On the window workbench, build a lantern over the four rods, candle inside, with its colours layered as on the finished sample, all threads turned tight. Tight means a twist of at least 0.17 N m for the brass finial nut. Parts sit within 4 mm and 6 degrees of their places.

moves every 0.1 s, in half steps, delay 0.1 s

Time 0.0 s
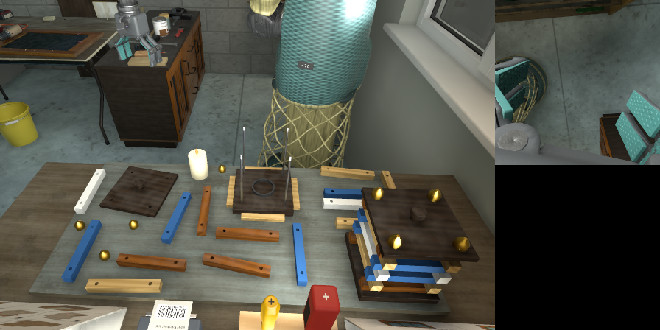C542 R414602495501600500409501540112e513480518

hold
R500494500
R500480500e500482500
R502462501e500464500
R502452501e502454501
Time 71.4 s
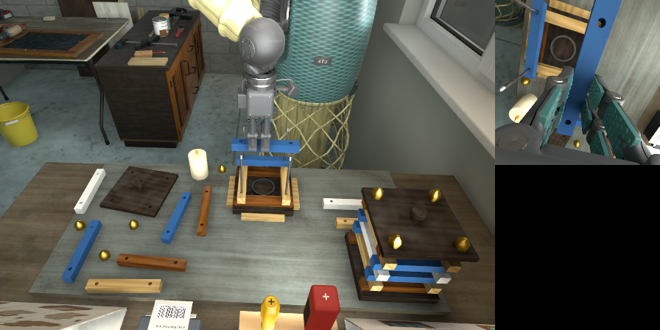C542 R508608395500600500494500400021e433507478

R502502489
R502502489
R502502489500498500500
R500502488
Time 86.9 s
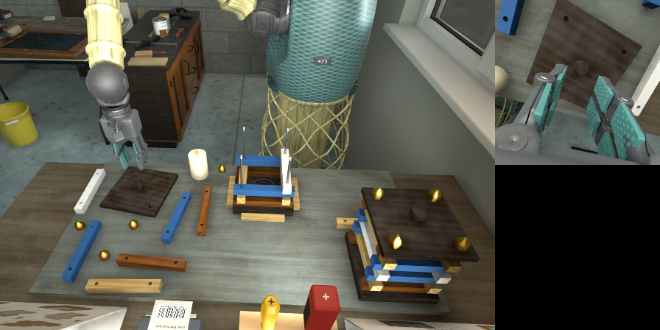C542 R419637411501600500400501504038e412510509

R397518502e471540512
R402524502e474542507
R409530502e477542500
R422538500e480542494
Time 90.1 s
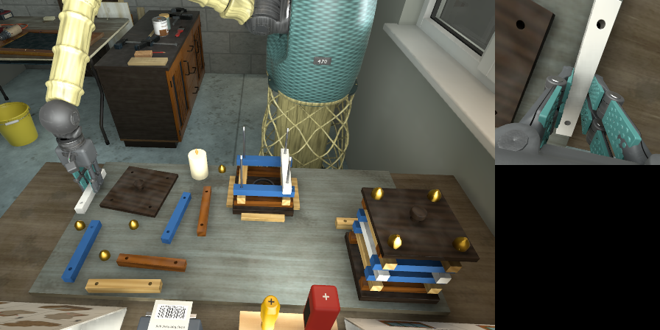C542 R385660411500600500400500503021e402531506

hold
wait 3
R502470501e499492516
R506438501e502476527
R523416500e508460529
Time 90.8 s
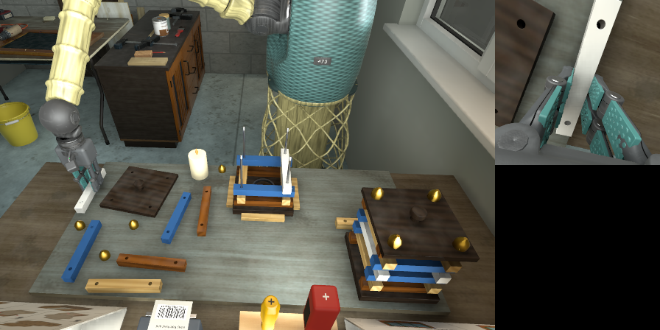C542 R385658411500600500400500503021e402530508

R545410500e517448522
R568418498e523444517
R587430498e527446510
R601442497e528450504
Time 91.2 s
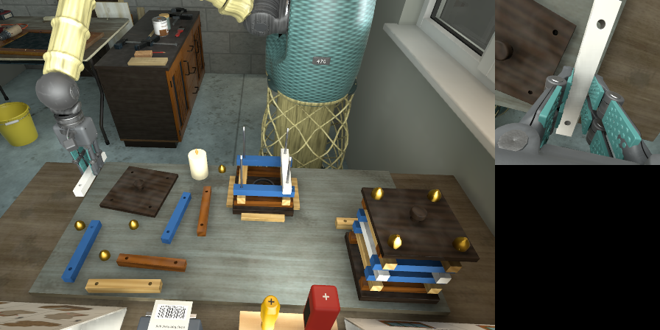C542 R393640411500600500400500503021e405519513

R605454498e527456498
R605462498e528460494
R604466497e530462490
R602470500e534460488
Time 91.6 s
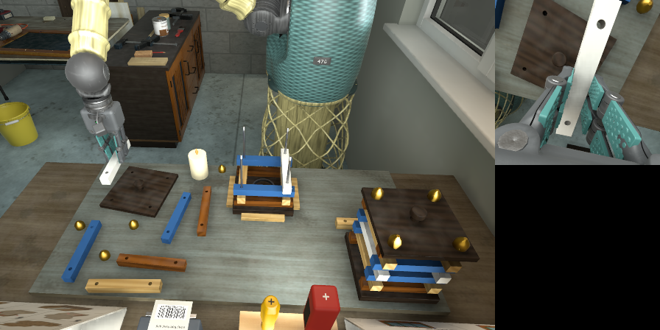C542 R415629411500600500400500503021e412508513

R602470500499502497500e535460486
R605466498e536460485
R608464497e539462482
R607466499e541464481
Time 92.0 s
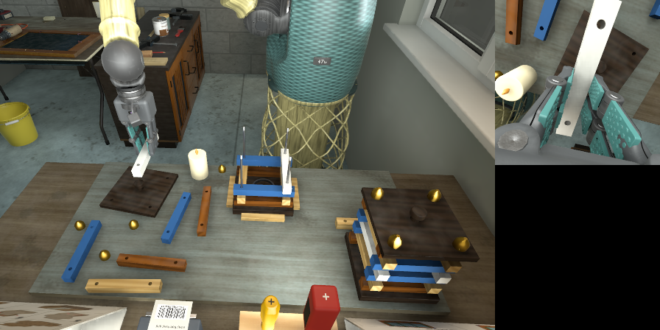C542 R437623411500600500400500504021e420499510

R605468498501500498500e542464479
R604468497e544464478
R605468498e547466478
R607466499e549466479
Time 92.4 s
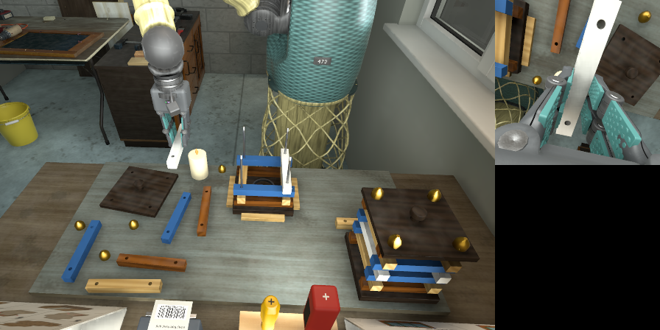C542 R459616411500600500400500504021e430490506

R605466498e550466477
R605468498e553468476
R605472498501502498500e553472476
R601478497e552476474
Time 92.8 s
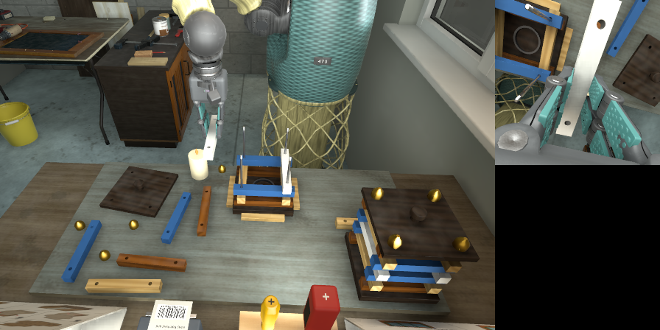C542 R482608411500600500400500504021e442482501

R594486497e548480473
R568504498
R539518498
R517516499
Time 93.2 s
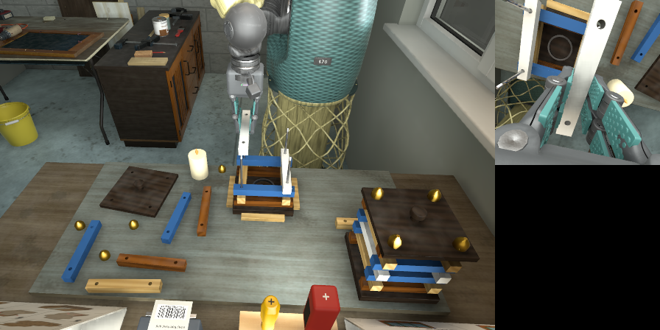C542 R500605411500600500400500505021e453478495

R506506499498500499500
hold
hold
hold
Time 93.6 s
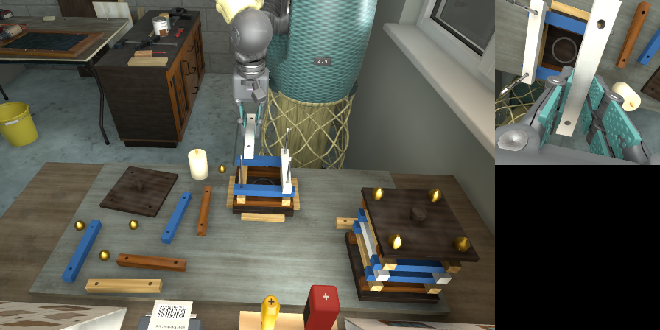C542 R503608411500600500400500505021e455478493

hold
R497500501
hold
hold
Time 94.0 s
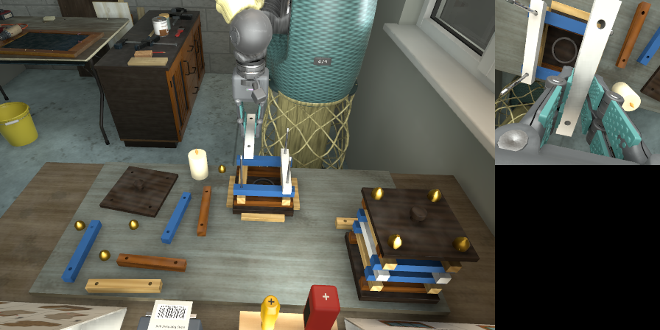C542 R503608411500600500400500505021e455478493

hold
R498500499
R494500501
R490502501
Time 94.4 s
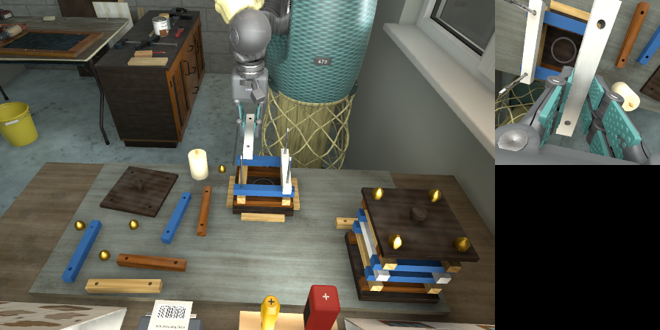C542 R503608410500600500400500505021e454478493

R489502503
R489502503
R490500501
R490500501
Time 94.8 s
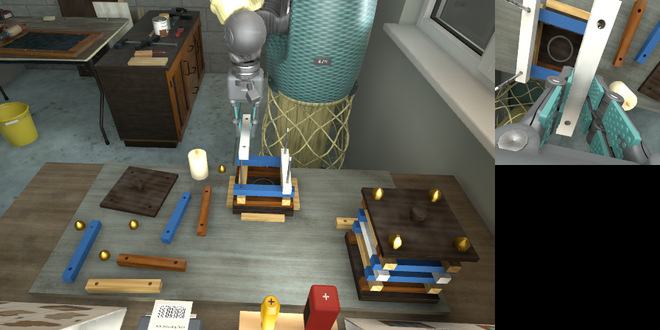C542 R500609411501600500400501505021e453478494

R490502501
R494506501
R500508500
R503510499
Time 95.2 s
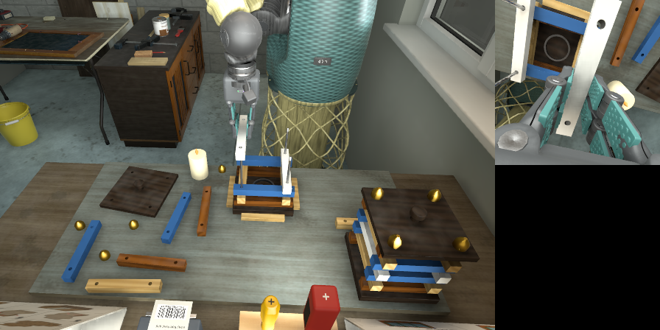C542 R498610411500600500400501505021e452479494

R503510499
R500512500e496506491
R499512502e495506492
R500510500e500504493
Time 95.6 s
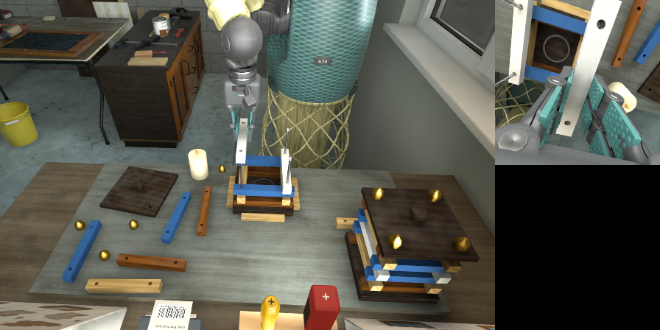C542 R498612411500600500400500505021e452479493

Re502502497
R502500501
hold
hold
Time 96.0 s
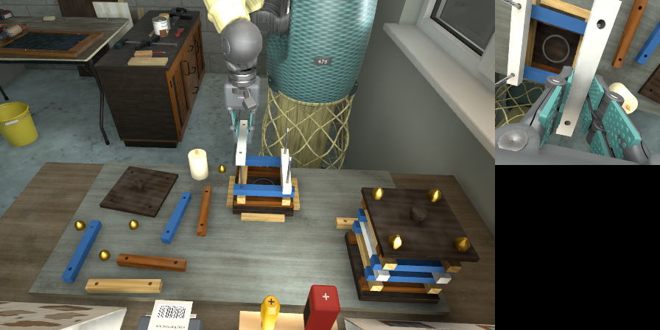C542 R498613411500600500400500505021e452480492

R500522500
R502546501
R503566499e509520456
R501574498e510524450
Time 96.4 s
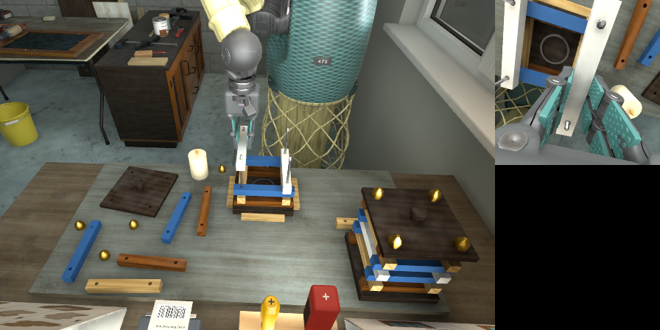C542 R499620411500600500400500505021e453481489

R500572500e514524452
R500562500e514522459
R502544501e509516470
R501528503500500500510
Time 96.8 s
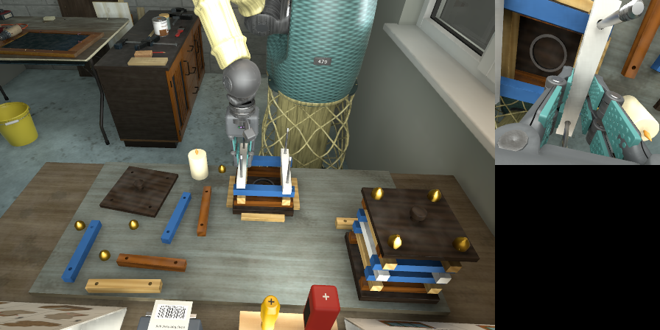C542 R498633411501600500400501505021e456486478

R499514502500500500508
hold
hold
hold
hold
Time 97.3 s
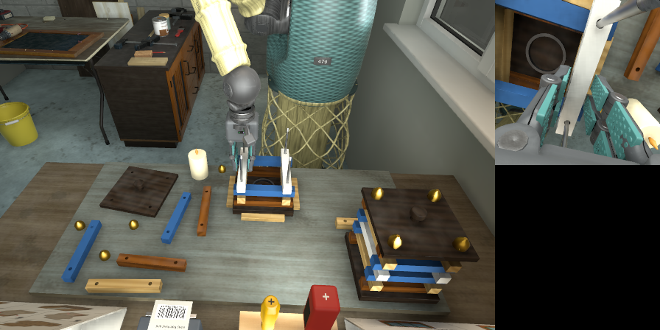C542 R498637411500600500400500505030e457488476

R501472498500498500540
R500442500500496500540
R499416502499486502540e471478557
R495404504500474500530
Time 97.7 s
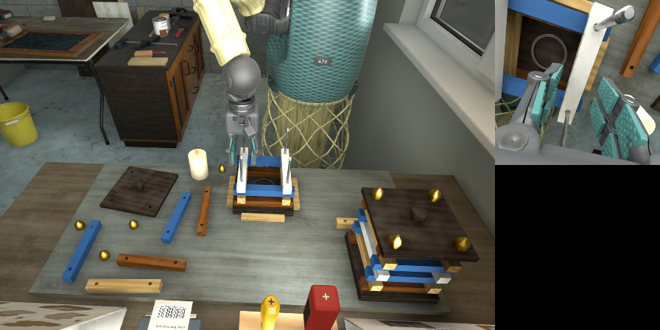C542 R498629411500600500400500502061e455485480

R480404509500468500500
R463414517500466500500
R441446529502466501500e428516577
R422486538502468501500
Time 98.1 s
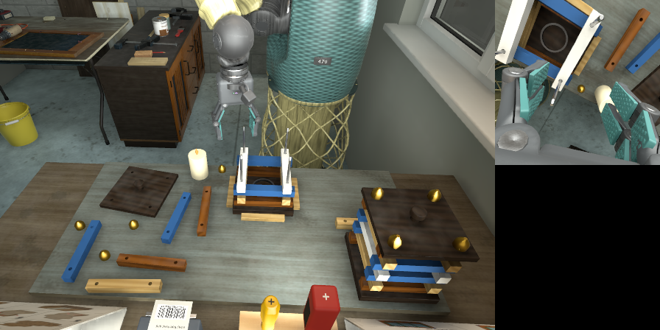C542 R493610413500600499402500478078e444483496

R412524539502468501500
R414546538502466501500e426548546
R424560538500466500500
R431568535500468500500
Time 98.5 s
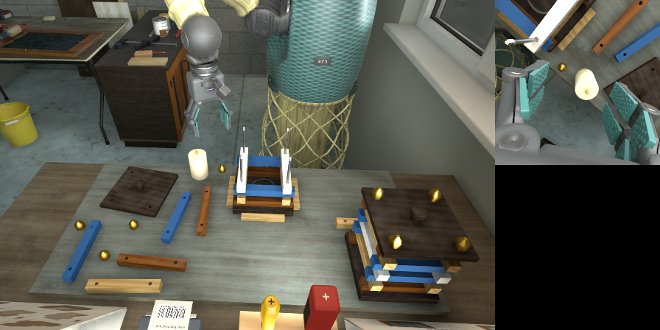C542 R474615422500600500411500455078e428491509

R445576527502470501500e454548509
R464578520502472501500e467546493
R482568510501480503500e481532481
R495550504499488502500
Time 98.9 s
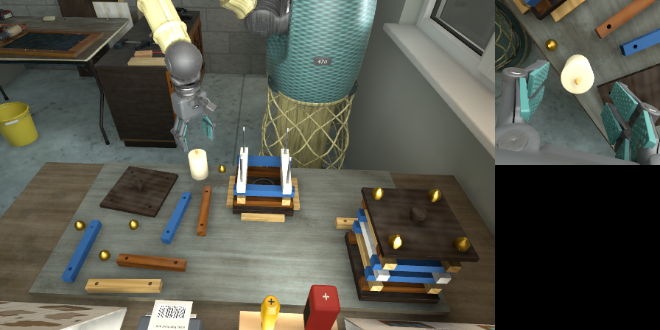C542 R464632427501600500422501437078e417503512

R502526501
R502508501500498500500
hold
hold
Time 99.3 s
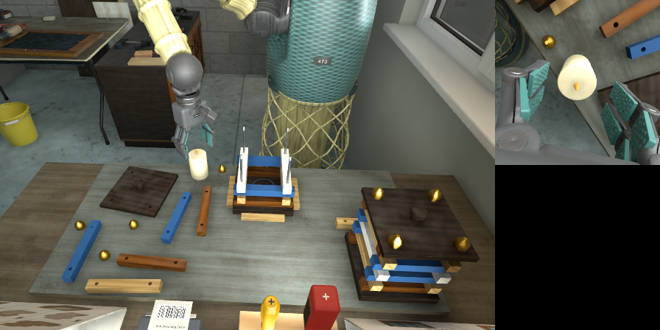C542 R463637427500600500425500434078e415506509

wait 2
R503498499
hold
R502498501
hold
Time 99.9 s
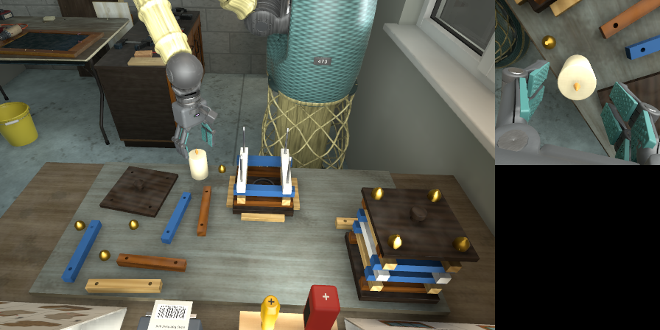C542 R463636427500600500425500434078e416505509

hold
hold
R503522499
R503544499
R502548501e504516467
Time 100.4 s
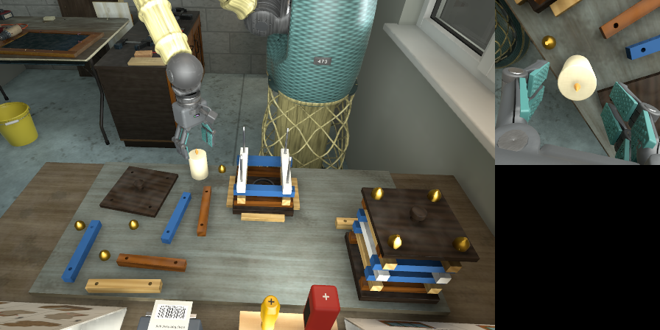C542 R464638427501600500425500434078e416506508

R502538501e499514478
R501520503e499510487
Re499502497
hold
